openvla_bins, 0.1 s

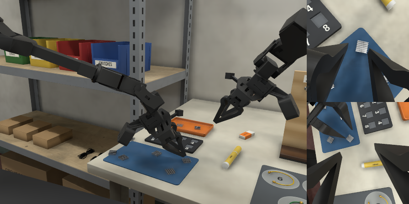R 169 36 633, -50 71 50, 50 -23 84, 52. L 70 128 676, 53 79 31, 11 30 -95, 32. Camera 341, 2 -96 -28

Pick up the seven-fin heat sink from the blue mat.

128 128 128 128 128 128 201 129 131 128 127 129 128 124
